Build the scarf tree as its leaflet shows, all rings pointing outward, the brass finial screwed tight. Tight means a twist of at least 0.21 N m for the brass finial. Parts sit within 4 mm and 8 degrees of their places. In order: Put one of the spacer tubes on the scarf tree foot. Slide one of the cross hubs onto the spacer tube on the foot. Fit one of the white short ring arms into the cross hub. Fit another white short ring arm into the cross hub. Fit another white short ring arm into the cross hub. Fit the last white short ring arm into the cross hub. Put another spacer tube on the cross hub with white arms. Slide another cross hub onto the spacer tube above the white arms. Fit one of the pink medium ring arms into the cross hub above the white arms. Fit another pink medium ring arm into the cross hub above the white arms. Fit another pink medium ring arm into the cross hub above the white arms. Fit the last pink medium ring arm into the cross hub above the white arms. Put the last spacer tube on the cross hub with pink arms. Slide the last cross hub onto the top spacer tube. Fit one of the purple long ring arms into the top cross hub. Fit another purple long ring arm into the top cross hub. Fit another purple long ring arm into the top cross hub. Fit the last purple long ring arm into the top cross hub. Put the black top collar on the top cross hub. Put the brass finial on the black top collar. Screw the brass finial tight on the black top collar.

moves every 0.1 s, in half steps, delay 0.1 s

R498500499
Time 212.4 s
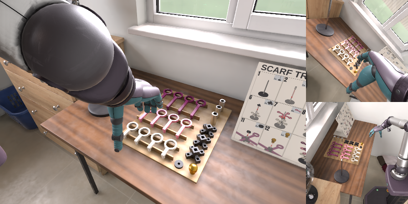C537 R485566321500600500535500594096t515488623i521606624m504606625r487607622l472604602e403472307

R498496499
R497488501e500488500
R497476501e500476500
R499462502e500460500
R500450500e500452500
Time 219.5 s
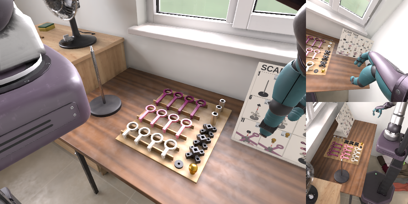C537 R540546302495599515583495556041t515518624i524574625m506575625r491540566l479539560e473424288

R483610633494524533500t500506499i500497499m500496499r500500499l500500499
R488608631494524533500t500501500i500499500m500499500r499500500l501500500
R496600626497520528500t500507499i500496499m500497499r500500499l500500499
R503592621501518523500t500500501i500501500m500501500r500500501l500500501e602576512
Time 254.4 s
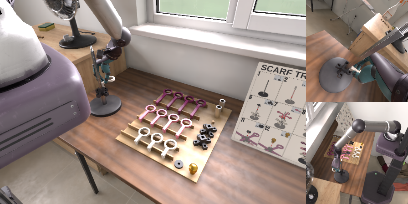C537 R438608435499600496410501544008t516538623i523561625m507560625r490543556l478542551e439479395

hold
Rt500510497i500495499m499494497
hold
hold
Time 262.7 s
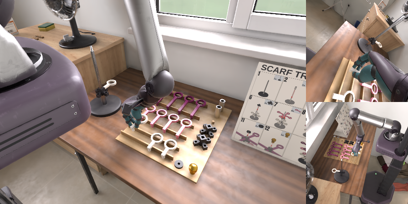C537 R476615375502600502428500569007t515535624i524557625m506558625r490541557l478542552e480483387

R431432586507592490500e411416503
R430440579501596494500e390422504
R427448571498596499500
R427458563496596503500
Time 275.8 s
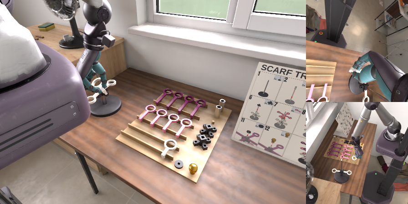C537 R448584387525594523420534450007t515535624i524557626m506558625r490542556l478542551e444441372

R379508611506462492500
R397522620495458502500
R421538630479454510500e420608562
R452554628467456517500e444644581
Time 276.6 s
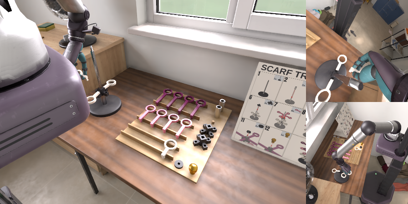C537 R421595426510599514450517415007t515535624i524557626m506558625r490542556l478542551e417472389

R531564518480488508500
R529550501
R516530495
hold
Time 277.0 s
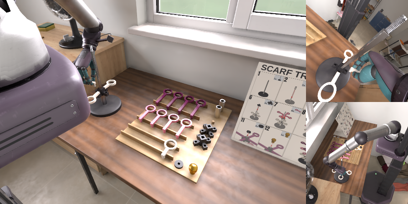C537 R425606431503600498457500410007t515535624i524557626m506558625r490542556l478542551e422495395

hold
hold
hold
hold
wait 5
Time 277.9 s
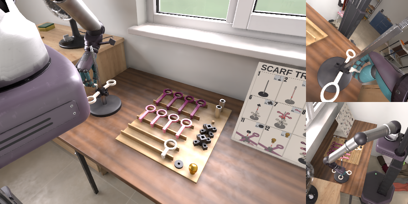C537 R427608431503600499457500410007t515535624i524557626m506558625r490542556l478542551e422496395

R500498496
hold
hold
R502498496
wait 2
R503502499494504499500t501513496i499492496
R504504502487506500500
R504510502487508500500
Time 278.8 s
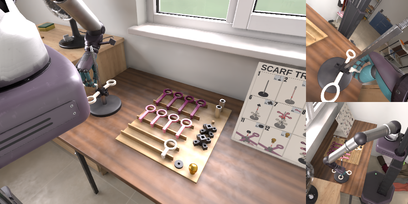C537 R427608431504600497456499410007t514535624i524557625m506558625r490542556l478542551e422496395

R504514502
R501516498496504500500
R499518497
R501518498
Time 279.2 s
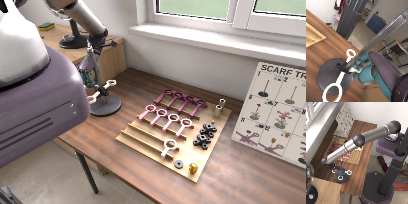C537 R427611432503600492453494412007t513535624i524556625m506559625r490542556l478542551e425503396

R502520496t503513496i498494499m500493497
R504516497
hold
hold
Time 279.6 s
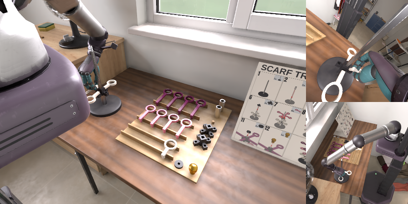C537 R427613432503600491453494412007t513535624i524556625m507559625r490542556l478542551e426506396

Rt505513496i499493497m499493496
hold
hold
R499484497
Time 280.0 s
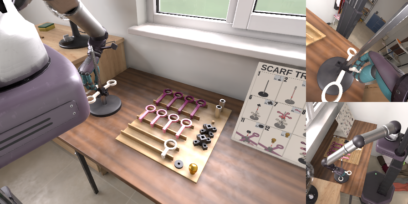C537 R427613432503600491453494412007t513535624i524556625m506559625r490542556l478542551e426507396

R493462501
R480428503502502501500
R471396503505504503500
R472366492512510506500
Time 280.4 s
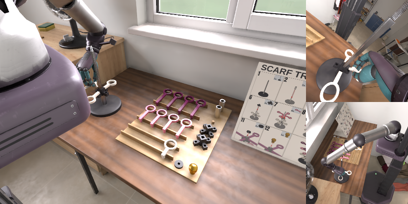C537 R425606433503600492453494412007t514535624i524557625m506558624r490542556l478542551e425503396

R477346475521514511500e484316460
R473344448531516518500
R462362422537516524500
R450426393537512528500
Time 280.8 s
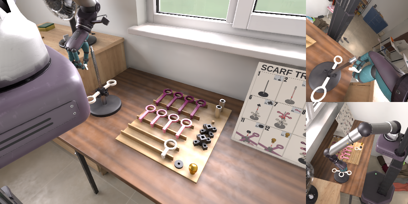C537 R421582429496600505446502416007t514535624i524557625m506558624r490542556l478542551e421474390

R445500375532508530500
R460572373520504526500
R479612383510504521500
R500636396501504516500
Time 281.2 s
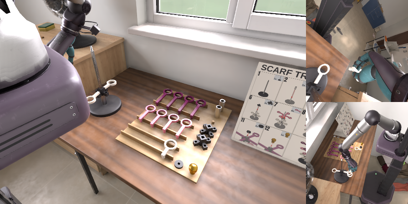C537 R411582410480595524441508419007t514535624i524557625m506558624r490542556l478542551e423453380

R511644404497504514500
R517648410495504513500t504514496i498492497m500494498
R517644414494504512500
R514634429
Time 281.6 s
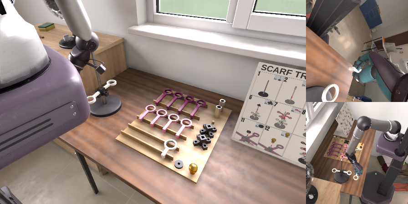C537 R413606395473594523439502421007t515535624i524557625m506558625r490542556l478542551e430468390

R511618449496502507500
R505594469
R504568484
R502540492
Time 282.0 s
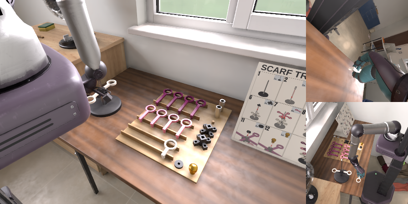C537 R414626386470593521438497422007t515535624i524557625m507558625r490542556l478542551e437488397

hold
hold
hold
hold
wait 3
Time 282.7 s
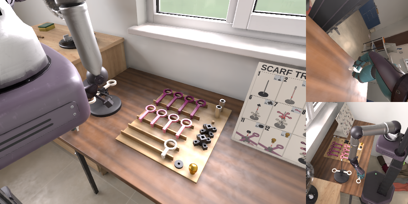C537 R414630386470593521438497422007t515535624i524557625m507558625r490542556l478542551e438494397

hold
R500506500502498496500
R499512502501498494500
R499516502
R500516500500500496500
hold
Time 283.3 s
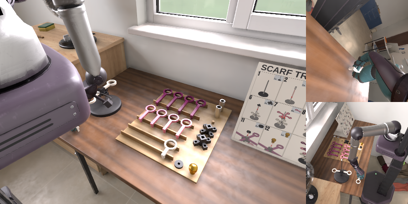C537 R414632387472594521439499421007t515535624i524557625m507558625r490542556l478542551e436495397

hold
hold
hold
Rt502507498i499496499m499497499
R501500498t501500500i500499500m500499500
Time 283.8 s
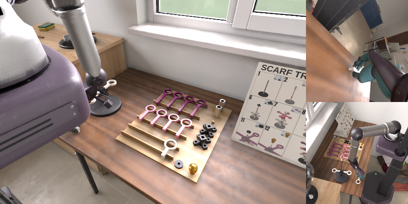C537 R414633387473594521438500421007t515535624i524557625m507558625r490542556l478542551e436496397

Rt500498500i500502500m500502500
Rt500496500i500504500m501504500
Rt500493500i500509500m500509500r500499502l500499501
Ri500508500m500507500r501497503l501497503
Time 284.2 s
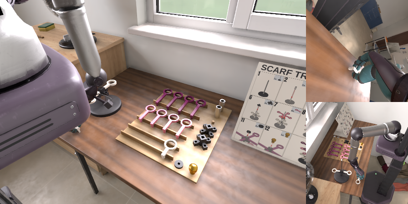C537 R415633387473594521438500421013t515532625i524560626m507561625r490542556l478542551e436496397

Rt500496500i500505500r500498506l500499504
Rr500499504l501499503
Rr500500503l501500506
Rr500500502
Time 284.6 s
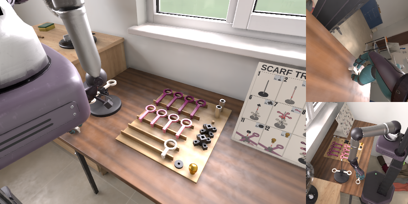C537 R415633387473594521438500421025t515527625i524567626m507567625r490540561l478540555e436496397

Rr500500502
Rr500500502
Rr500500502
Rr500500502
R499488497r500500502
R499470497
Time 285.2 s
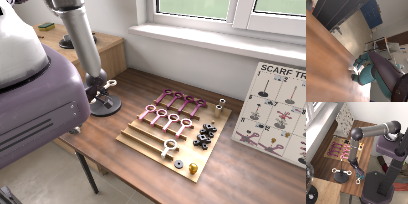C537 R415633387473594521438500421025t515527625i524567626m507567625r490540565l479540559e436496397

R498446495496498498500
R496424491492498494500
R490404481483494485500
R482390470473492470500
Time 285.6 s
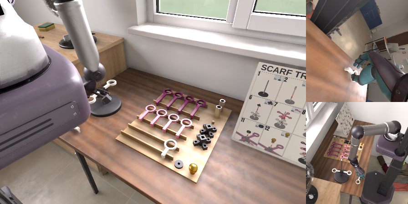C537 R414626386474595519439499421025t515527625i524567626m507567625r490540566l479540559e434489396

R473400475473490461500
R463432497485492459500
R468486517492492462500
R487540525490490463500
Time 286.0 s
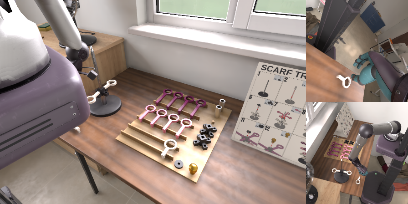C537 R411610382491599505443500418025t515527625i524567626m507567625r490540566l479540559e415473388

R505576521480490465500
R518588514475492467500
R518578509476494472500
R516560504482496477500
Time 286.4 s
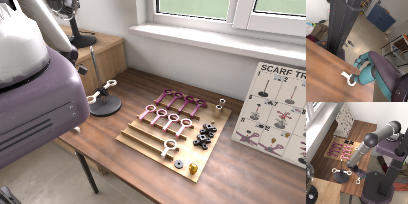C537 R411619386512599496447503415025t515527625i524567626m507567625r490540566l479540559e401485386

R509538500488498485500
R505520498
hold
hold
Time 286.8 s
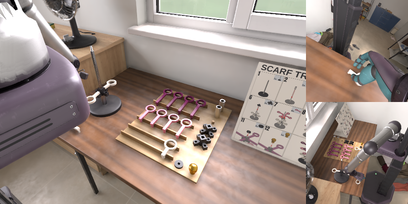C537 R413627387523597487449501414025t515527625i524567626m507567625r490540566l479540559e398498386

hold
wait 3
R503508499502508501500
R504518502502516501500
R505528503500518500500
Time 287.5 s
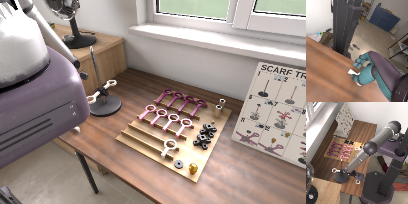C537 R413627387523597487448501414025t515527625i524567626m507567625r490540566l479540559e398498386

R504532502
R501524498
hold
R499502497502500501500
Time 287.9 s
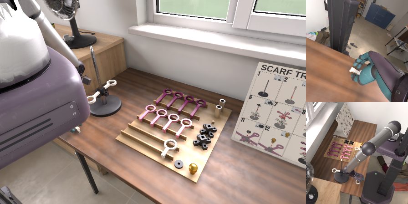C537 R414633387522597485442501419025t515527625i524567626m507567625r490540566l479540559e401503388

hold
R501498498
hold
hold
Rt500506500i499494500m500495500
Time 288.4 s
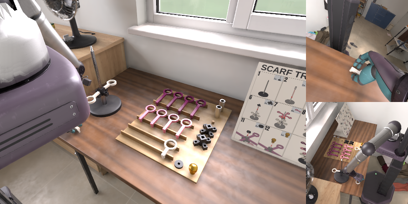C537 R414633387521597486442501419025t515527625i524567626m507567625r490540566l479540559e401503388

hold
Ri500494500
Rt500505500i500494500m500495500
Rt500505500i500494500m500495500
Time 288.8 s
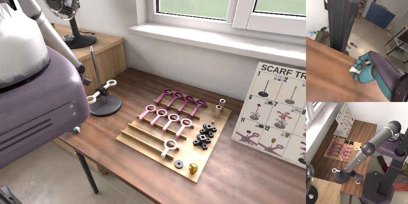C537 R414633387521597486442501419014t515532625i524561626m507562625r490540566l479540559e401503388

Rt500505500i500494500m500495500
Rt500500499i500499499m500495500
Rt500507498i499496498m499498499r500500499
Rt501513496i498494498m499497498r500500497l500500498
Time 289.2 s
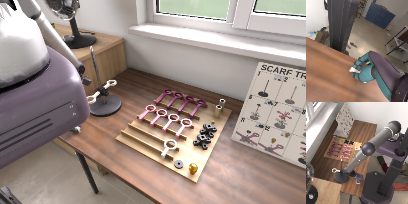C537 R414633387521597486442501419009t515533625i524557626m507557626r490540566l479540559e401503388

Rt502518494i498492497m499495496
Rm500494497r500500497l500500497
Ri499491497m500493497r500500497
Rt502515495r500500497l501501498
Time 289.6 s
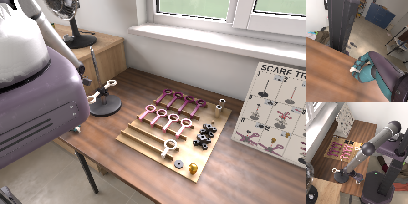C537 R414633387521597486442501419007t515536624i524557626m506558625r490540563l479540557e401503388

Rr500500497l501501498
hold
Rr500501497l500500498
R501494498
R501478498r500501498l500500498
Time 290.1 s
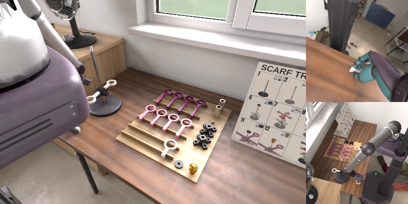C537 R414633387521597486442501419007t515536624i524557626m507558625r490540559l479541554e401503388

R498452499
R491420509501500503500r500501498l500501498
R484392519501500507500
R474368532501498512500
